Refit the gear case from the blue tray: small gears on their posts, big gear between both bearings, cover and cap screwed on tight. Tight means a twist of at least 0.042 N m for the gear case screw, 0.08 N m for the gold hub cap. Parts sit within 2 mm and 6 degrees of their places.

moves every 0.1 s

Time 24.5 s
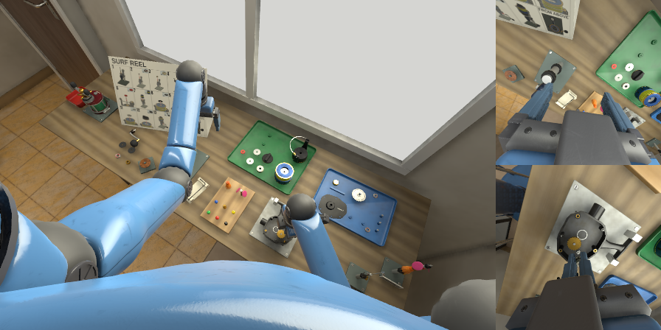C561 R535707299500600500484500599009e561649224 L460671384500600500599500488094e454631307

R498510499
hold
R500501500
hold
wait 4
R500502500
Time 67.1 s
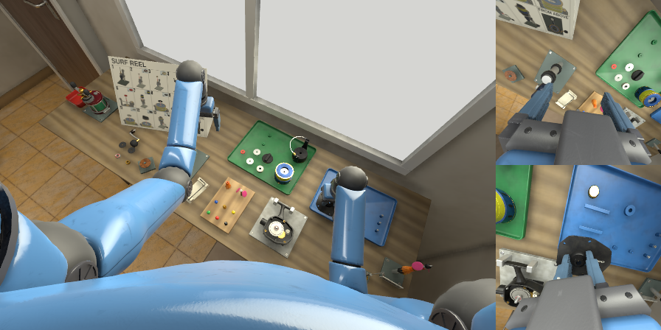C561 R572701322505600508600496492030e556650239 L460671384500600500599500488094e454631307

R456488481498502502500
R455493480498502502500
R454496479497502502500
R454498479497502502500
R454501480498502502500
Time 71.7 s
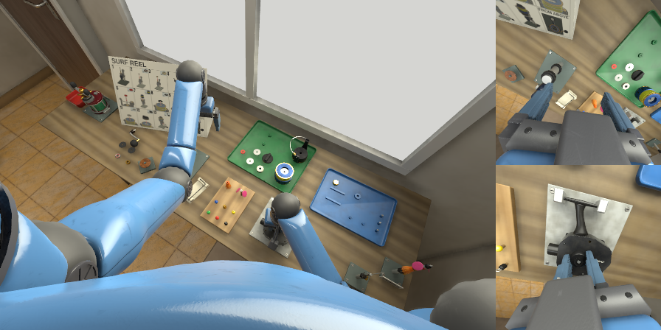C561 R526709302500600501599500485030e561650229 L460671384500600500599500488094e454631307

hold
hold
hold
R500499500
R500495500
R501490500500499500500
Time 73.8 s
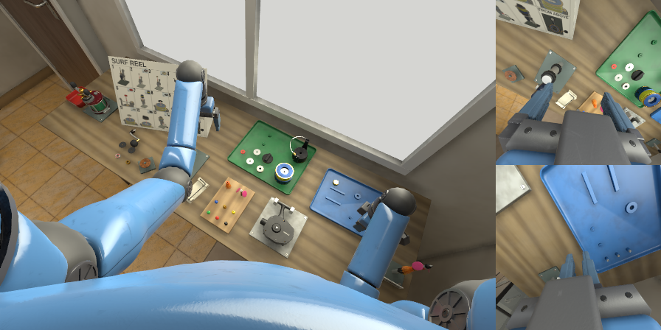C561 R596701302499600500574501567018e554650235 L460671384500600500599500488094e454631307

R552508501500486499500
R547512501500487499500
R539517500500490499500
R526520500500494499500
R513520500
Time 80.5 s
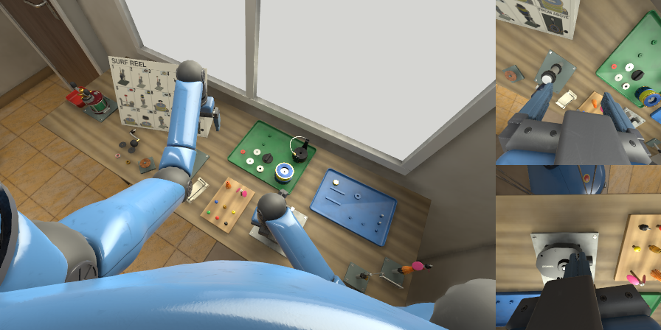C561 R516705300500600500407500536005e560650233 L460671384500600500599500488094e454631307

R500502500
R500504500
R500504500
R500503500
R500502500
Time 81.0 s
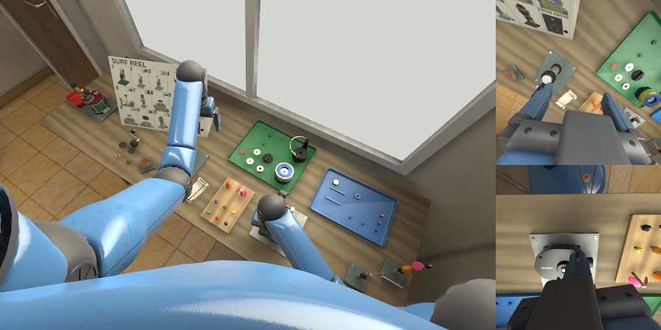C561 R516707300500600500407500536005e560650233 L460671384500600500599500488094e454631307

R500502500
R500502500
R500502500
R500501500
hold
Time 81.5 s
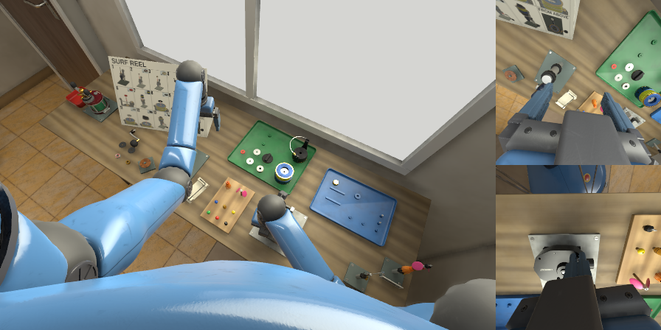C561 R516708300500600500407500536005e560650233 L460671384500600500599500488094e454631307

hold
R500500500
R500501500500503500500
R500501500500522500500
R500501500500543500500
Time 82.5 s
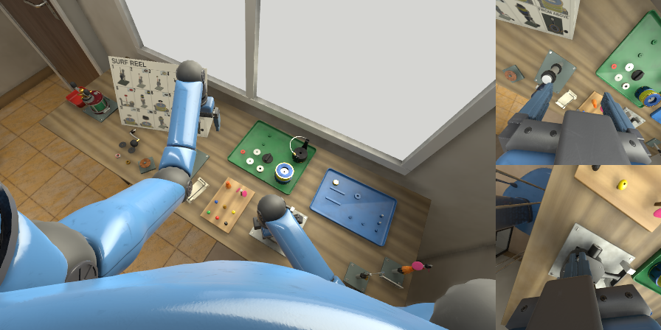C561 R517708300500600500494500600005e560650233 L460671384500600500599500488094e454631307

R500501500500554500500
R500501500500554500500
R500501501500554500500
R500501501500554500500
R500501501501550500500
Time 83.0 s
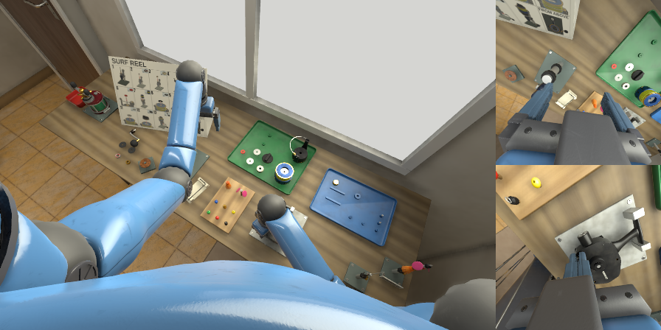C561 R517708300500600499582500557005e560650233 L460671384500600500599500488094e454631307

R500501501501531500500
R500501501500511500500
hold
hold
R500500500
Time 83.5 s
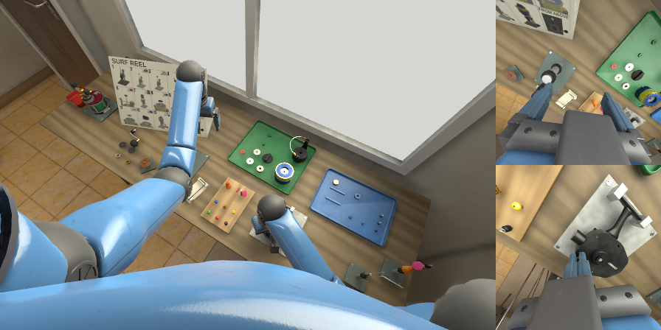C561 R517708300500600499595500532005e560650233 L460671384500600500599500488094e454631307

hold
hold
hold
R500500500500500500510
R500500500500500500505
hold
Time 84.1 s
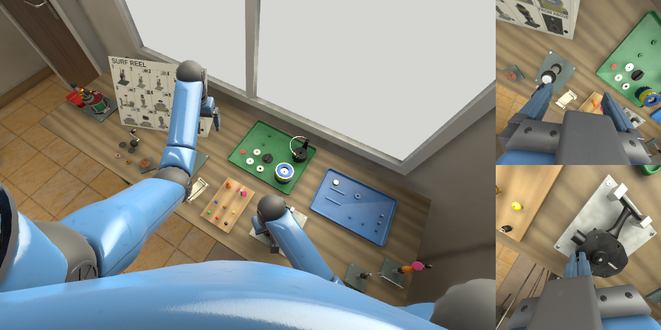C561 R517708300500600500595500532005e560650233 L460671384500600500599500488094e454631307

hold
hold
hold
hold
hold
R501500498
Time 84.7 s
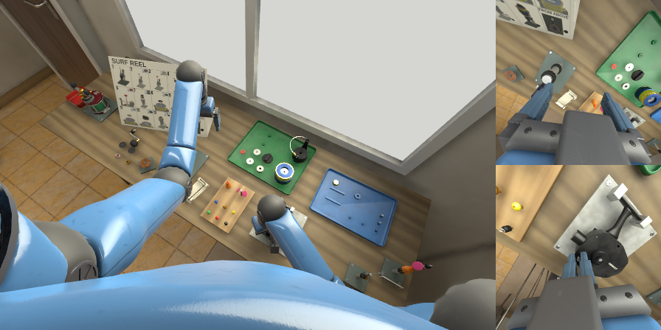C561 R517709300500600500595500532010e560650233 L460671384500600500599500488094e454631307

R502501493
R504502491
R506501494
R506500500
R502500508
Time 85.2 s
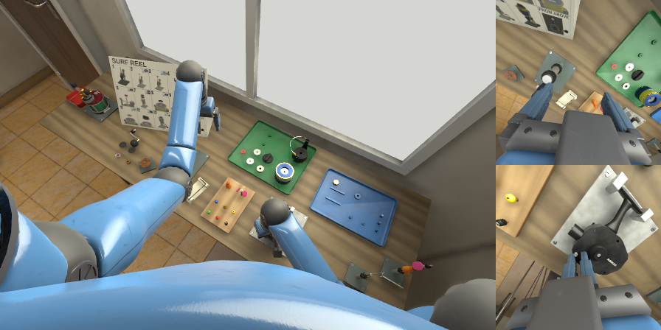C561 R519709297500600499595501533011e562650230 L460671384500600500599500488094e454631307

R499500515
R498500519
R496500516
R492500508
R492500498
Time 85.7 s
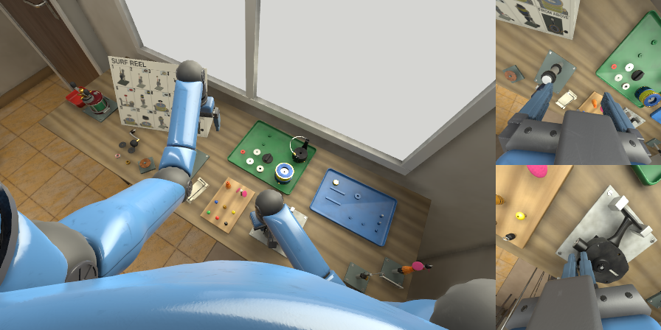C561 R515709303500600499595500532010e558650236 L460671384500600500599500488094e454631307

R497500489
R502500483
R504500478
R505499483
R507499492
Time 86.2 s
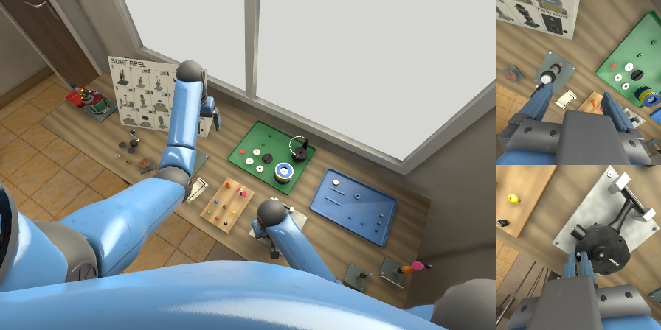C561 R517709296501600500595499532010e561650231 L460671384500600500599500488094e453631307

R508500502
R503500511
R498500517
R497500519
R496500515
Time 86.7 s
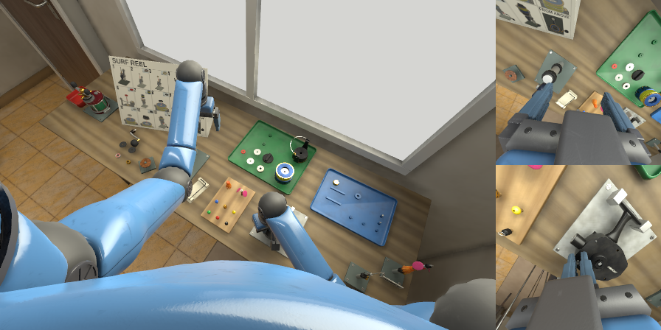C561 R517709302500600499595501533011e559650234 L460671384500600500599500488094e454631307

R492500507
R492499498
R497499489
R502500483
R503500479
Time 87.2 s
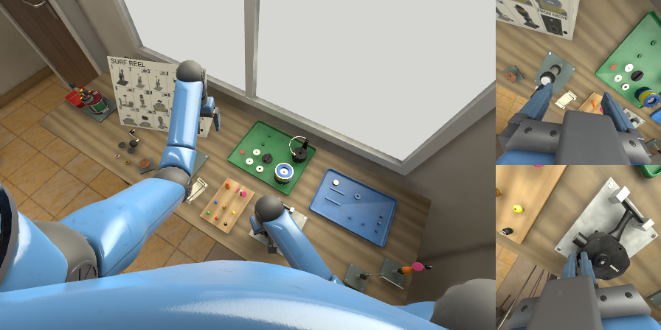C561 R515709299501600500595499532011e559650233 L460671384500600500599500488094e453631306

R504499483
R508499491
R508500501
R502500511
R498500517
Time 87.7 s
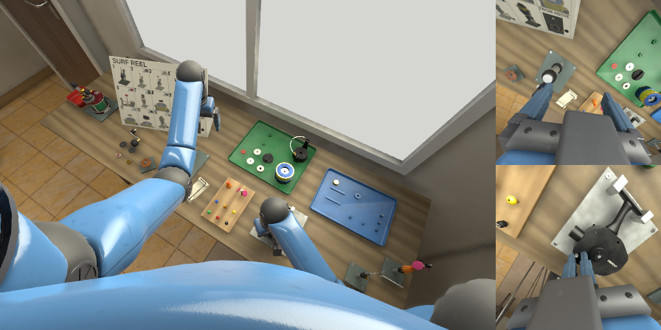C561 R518709298500600500595500533011e561650231 L460671384500600500599500488094e454631307

R497500519
R496500515
R493500507
R492500498
R497499489
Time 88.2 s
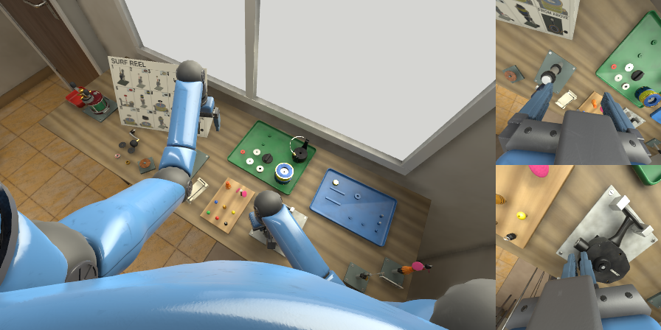C561 R514709302500600500595499532011e557650235 L460671384500600500599500488094e453631306

R502499483
R503500480
R504500483
R507499492
R508499502
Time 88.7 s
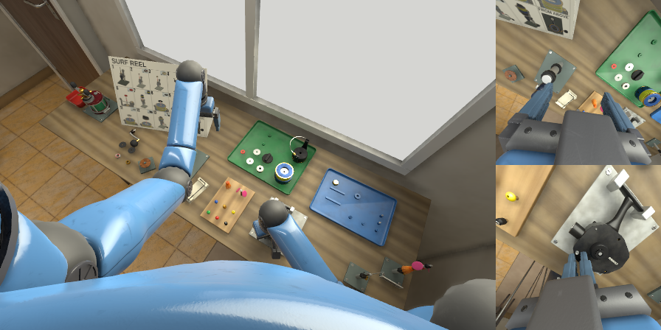C561 R518709297500600500595500532010e562650230 L460671384500600500599500488094e454631307

R503500511
R498500516
R497500519
R496500515
R493500507
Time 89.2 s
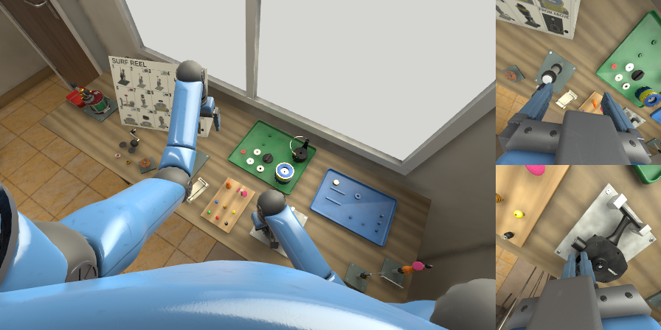C561 R516709303500600499595500532010e558650235 L460671384500600500599500488094e454631307

R491500500
R494500498
hold
hold
hold
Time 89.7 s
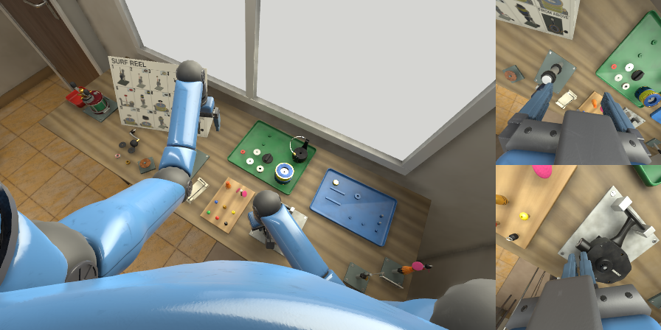C561 R514709303500600500595500532010e558650236 L460671384500600500599500488094e454631307

R503500492
R505500485
R507500478
R510500473
R515501474
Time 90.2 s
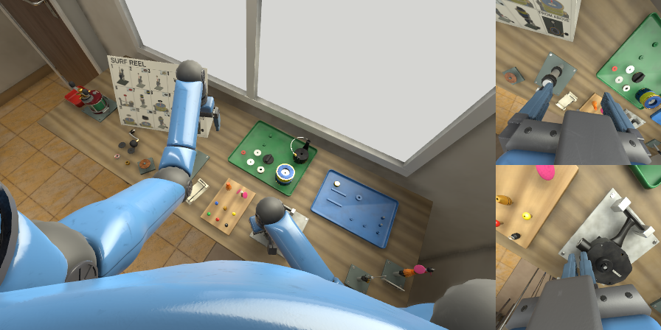C561 R514709299498600505594500533010e561650229 L460672383500600499599500488094e454631304

R520501477
R518501483
R508500495
R500500511
R497501518
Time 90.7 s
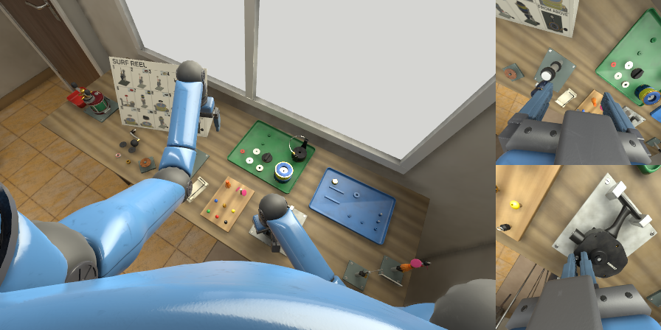C560 R516709303499600500594501533011e559650235 L460670385500600501599500488094e453631309

R492501514
R490501504
R495499493
R502499484
R505499478
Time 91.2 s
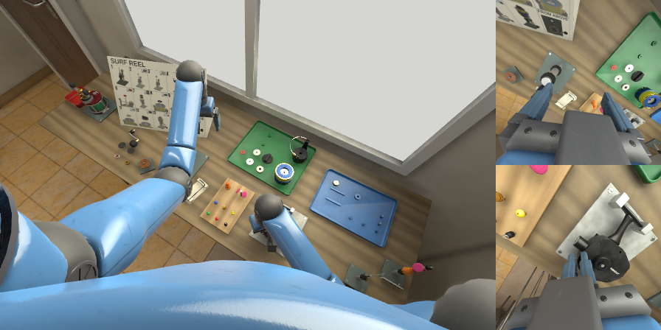C561 R515709300500600501595499532011e559650233 L460671384500600500599500488094e453631305

R504499477
R503499489
R502500500
R499500509
R497500512
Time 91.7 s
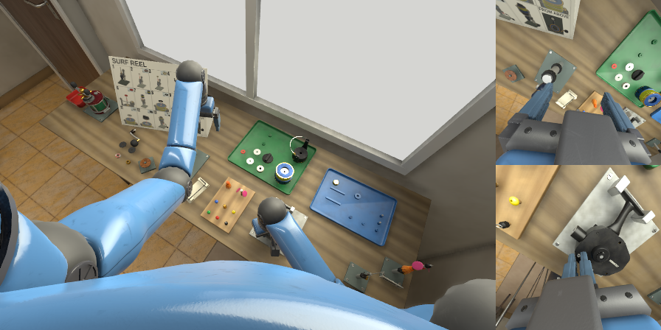C561 R517709299500600500595500532010e561650231 L460671384500600500599500488094e454631307

R499500508
hold
R500499499
R499499499501500500490
hold
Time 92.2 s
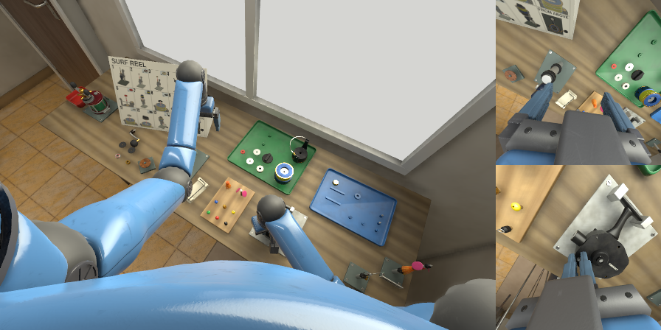C561 R516709300500600500595500532010e560650233 L460671384500600500599500488094e454631307

R500500500500500500500
hold
hold
hold
hold
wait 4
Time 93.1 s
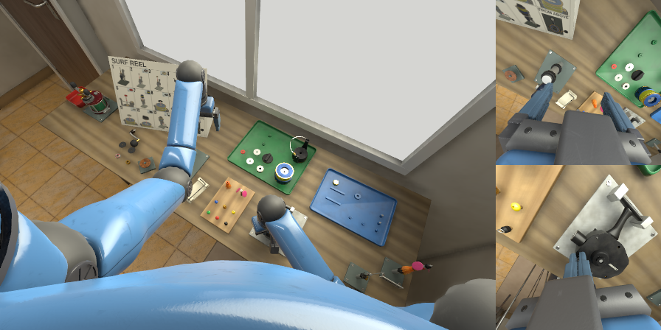C561 R517709300500600500595500532005e560650233 L460671384500600500599500488094e454631307

hold
R500500500500523500500
R500499500500546500500
R500499500500553500500
R500499500500554500500
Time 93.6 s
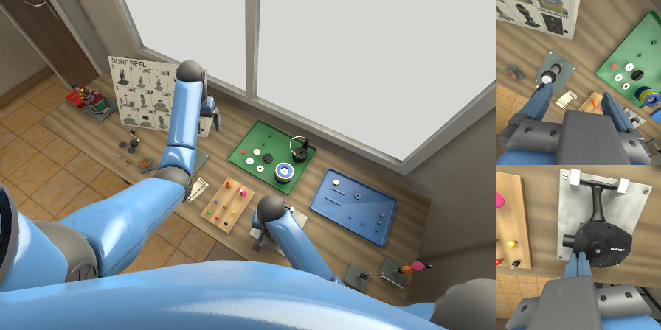C561 R517709300500600500595499468005e560650233 L460671384500600500599500488094e454631307

R500499500500555500500
R500499500500555500500
R500499500501554500500
R500499500501554500500
R500499500500554500500
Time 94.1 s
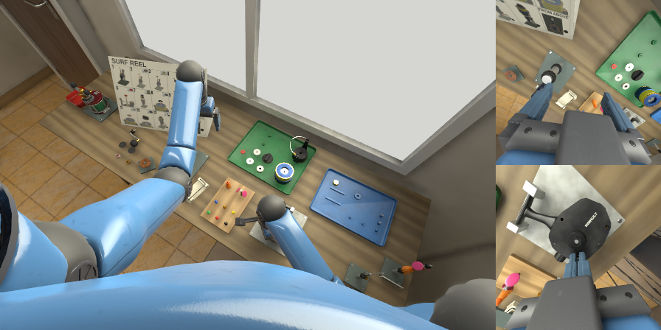C561 R517709300500600500530500405005e560650233 L460671384500600500599500488094e454631307

R500499500500554500500
R500499500500554500500
R500499500501551500500
R500499500501532500500
hold
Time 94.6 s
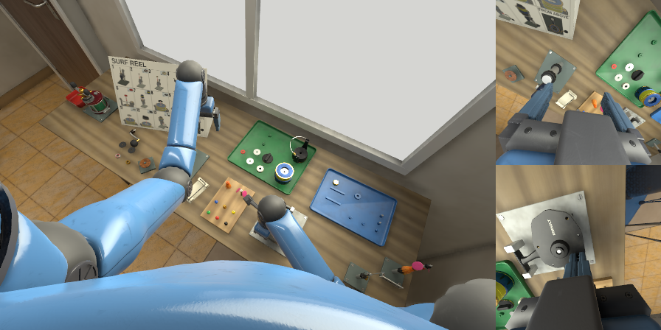C561 R517709300500600500445500417005e560650232 L460671384500600500599500488094e454631307

hold
R500499500500500500500
R500499500500500500510
R500499500500500500505
hold
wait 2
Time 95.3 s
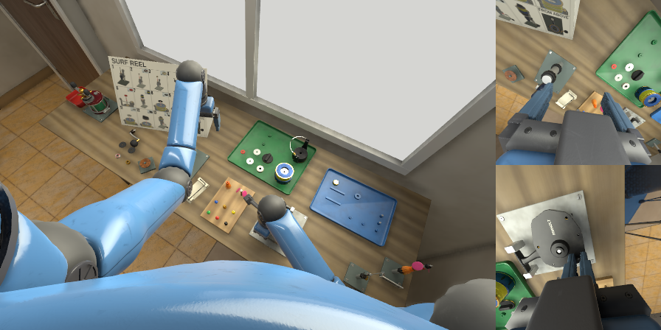C561 R517709300500600500444500417010e560650232 L460671384500600500599500488094e454631307

hold
R500500500500496500500
R500500500500477500500
R500501500500457500500
R500501500500447500500
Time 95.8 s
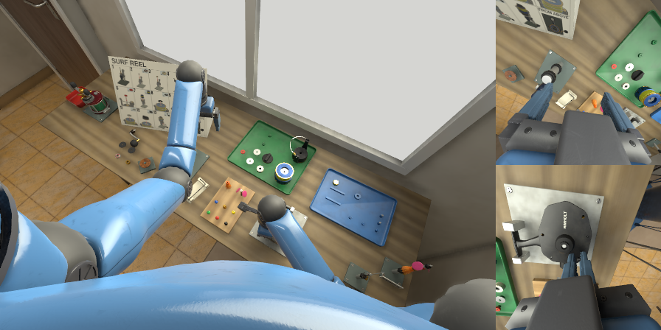C561 R517709300500600500485500401010e560650232 L460671384500600500599500488094e454631307

R500500500500446500500
R500499500500446500500
R500500499500446500500
R500500499500445500500
R500500500500445500500
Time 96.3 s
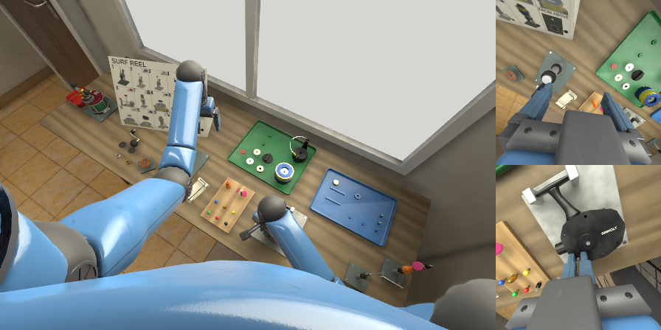C561 R517709300500600500578500438010e560650232 L460671384500600500599500488094e454631307

R500499500500446500500
R500500500500446500500
R500500500500446500500
R500500499500450500500
R502500494500468500500
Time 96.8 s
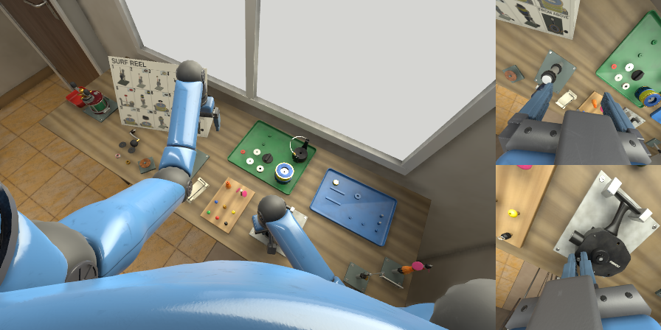C561 R517709299500600500596500528010e560650232 L460671384500600500599500488094e454631307

R504499490
R506499492
R506500498
R503500506
R500500513500500499500
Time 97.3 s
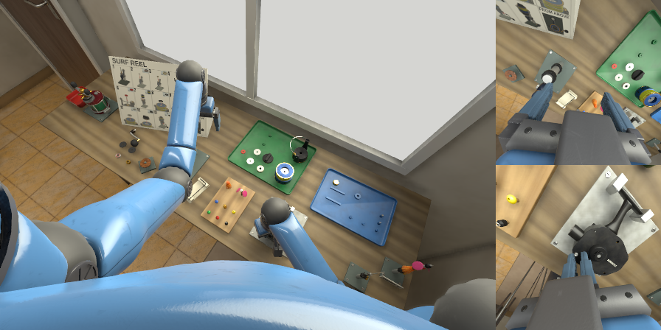C561 R518709298499600500595501533012e562650230 L460671384500600500599500488094e454631307

R498500518
R497501518
R494500511
R491500502
R495500492
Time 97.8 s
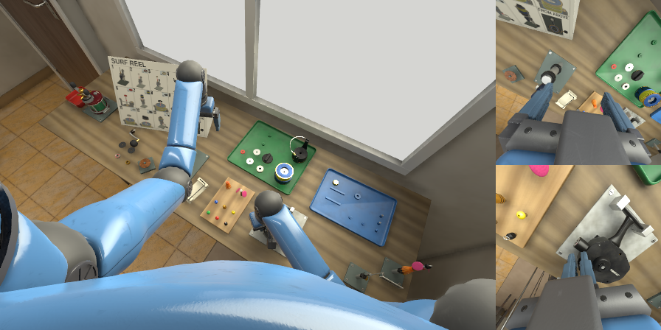C561 R514709302500600500594500533012e558650235 L460671384500600500599500488094e453631306

R501500485
R503499481
R504499481
R507500488
R509500498
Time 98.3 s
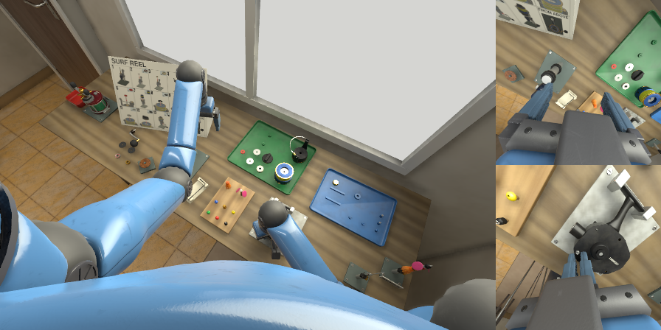C561 R518709296500600500594500533010e562650230 L460671384500600500599500488094e454631307

R505499509
R499500515
R497500520
R497501518
R493500511
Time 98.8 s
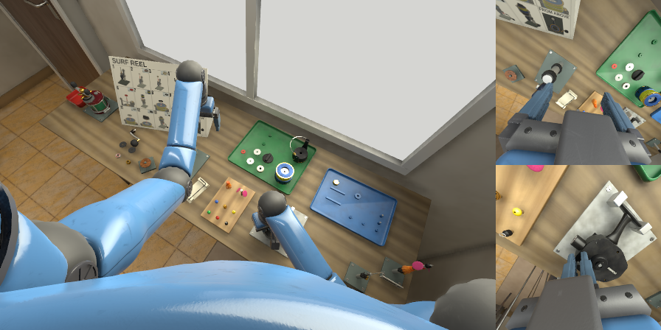C561 R517709303500600499594501533011e559650235 L460671384500600500599500488094e454631307

R491500502
R495500492
R501499485
R503499481
R503500482
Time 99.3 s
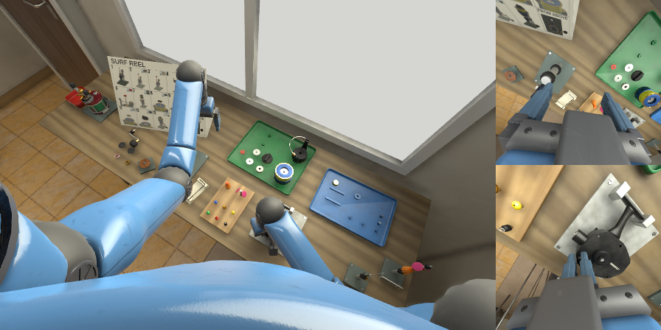C561 R516709298500600501595499533011e560650232 L460671384500600500599500488094e453631306

R504500489
R503500498
R500499507
R498499511
R498500508
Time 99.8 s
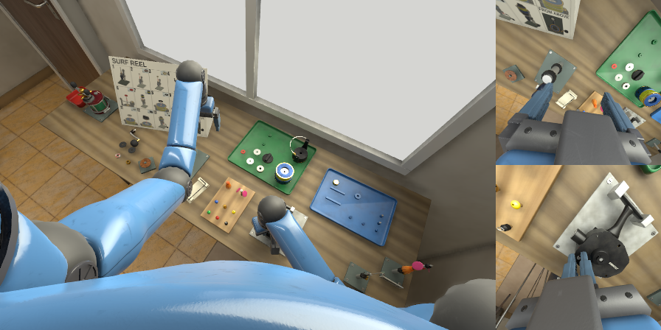C561 R517709300500600500595500533010e560650232 L460671384500600500599500488094e454631307

hold
hold
R500499499500500500490
R500500499
hold
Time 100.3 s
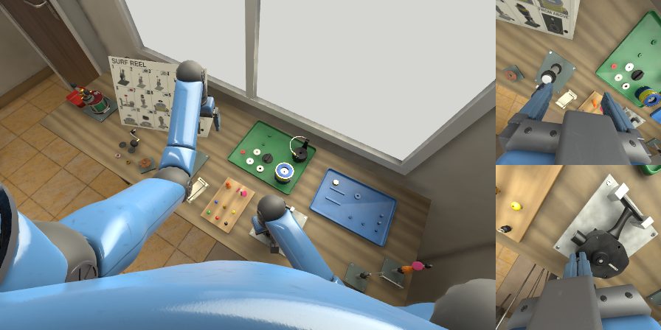C561 R516709300500600500595500533006e560650233 L460671384500600500599500488094e454631307

hold
hold
hold
R500500500500523500500
R500499500500547500500
R500499500500554500500
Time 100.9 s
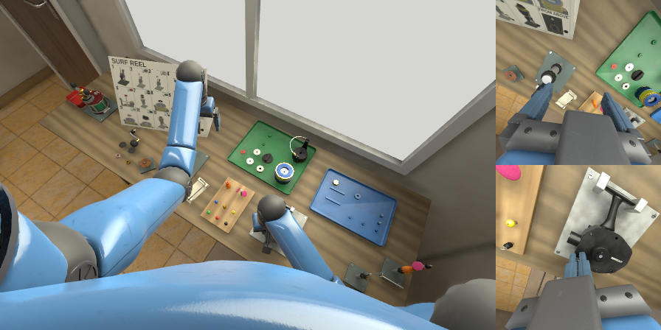C561 R517709300500600499600500498006e560650233 L460671384500600500599500488094e454631307

R500499500500554500500
R500499500500554500500
R500499500500555500500
R500499500501555500500
R500500500501554500500
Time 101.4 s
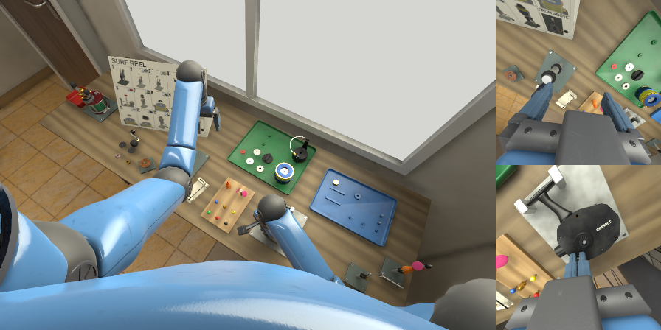C561 R517709300500600500549500413005e560650233 L460671384500600500599500488094e454631307

R500500500500554500500
R500500500500555500500
R500500500500555500500
R500500500500551500500
R500500500500532500500
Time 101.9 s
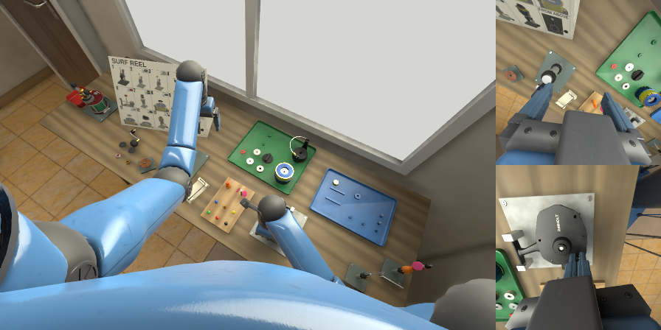C561 R517709300500600500460500408005e560650233 L460671384500600500599500488094e454631307

R500500500500511500500
hold
hold
R500500500500500500510
R500500500500500500509
hold
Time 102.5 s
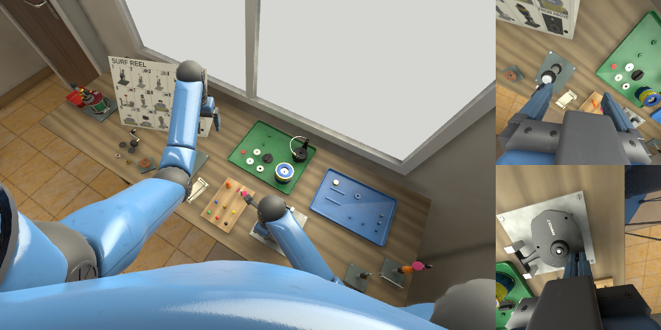C561 R517709300500600500444500417013e560650232 L460671384500600500599500488094e454631307

hold
R500497500
R500493500
R503488500500496500500
R509484501500488500500
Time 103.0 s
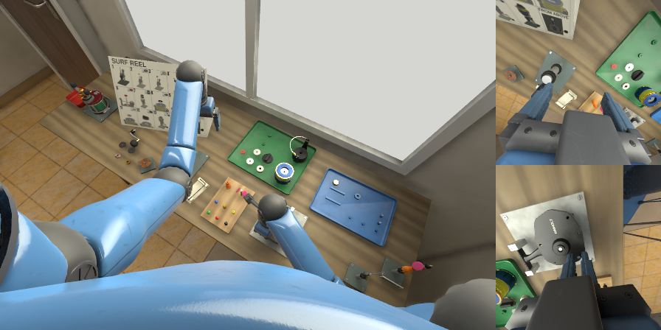C561 R517706300500600500446500416014e560650232 L460671384500600500599500488094e454631307

R520484503500481500504
R535488505500477500500
R547492506500474500500
R553496507500471500500
R556498508500469499500
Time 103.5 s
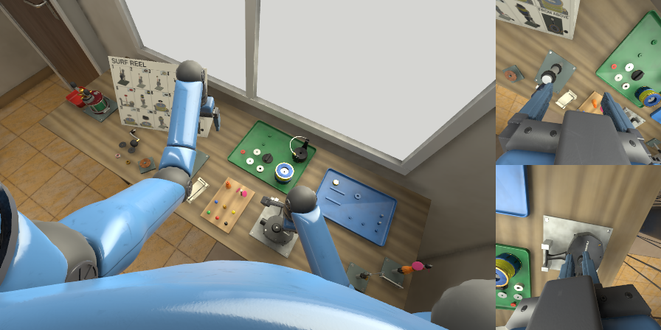C561 R537700303499600500489500401018e560650226 L460671384500600500599500488094e454631307

R557500509500467499500
R558501509500465499500
R558501509501465499500
R558500508501464499500
R558500508500464499500
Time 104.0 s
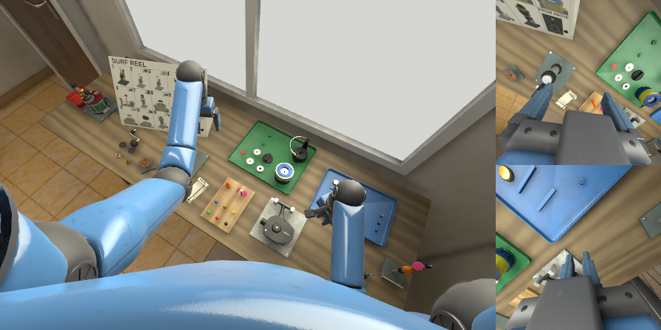C561 R569700308499600500552501414018e555650229 L460671384500600500599500488094e454631307

R558501509500464498500
R558501509500465498500
R558501509500466499500
R558501509500468499500
R558503509500470499500
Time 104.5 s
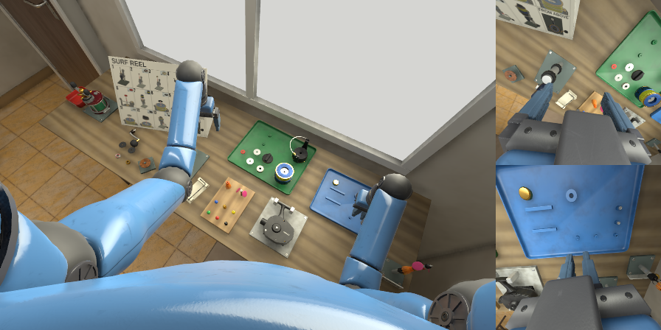C561 R600701312499600500593501464018e560650244 L460671384500600500599500488094e454631307

R558506509500472499500
R553510508500475499500
R545515507500479499500
R532518505500485499500
R519520503
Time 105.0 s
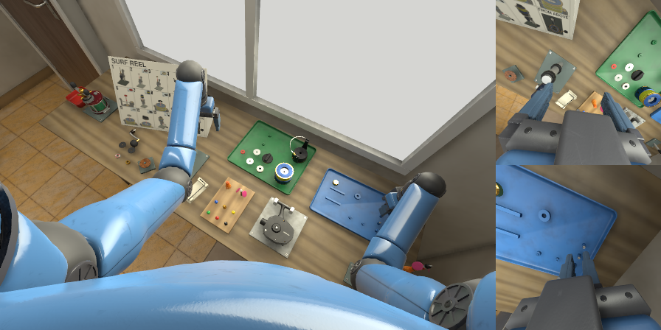C561 R625707316499600500600501504018e573647257 L460671384500600500599500488094e454631307

R508518502
R502512501
R501506500
R500502500
hold
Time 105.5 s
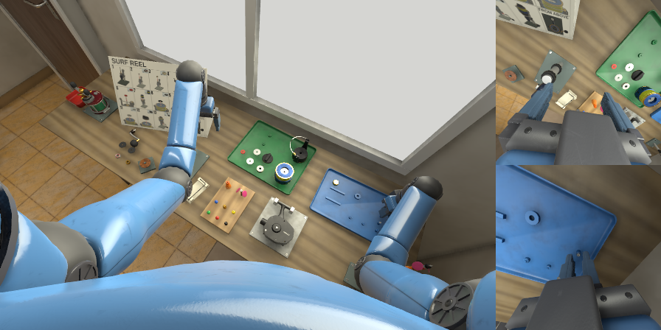C561 R628714317500600500600500507018e575646258 L460671384500600500599500488094e454631307

hold
hold
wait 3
R500496500500500500540
R500490500500500500540
R500485500500500500540
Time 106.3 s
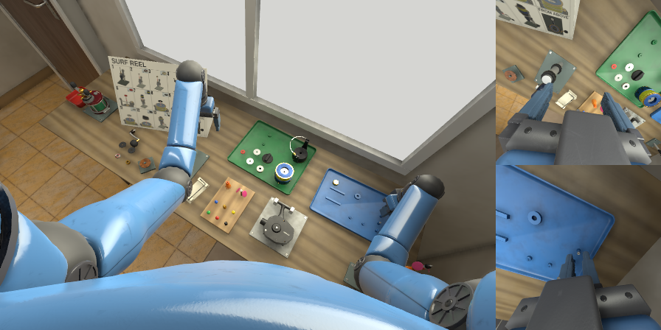C561 R628712317500600500600500507018e574646258 L460671384500600500599500488094e454631307

R500481500500500500540
R500480501500500500540
R500480502500500500540
R500480504500500500540
R500482506500500500536
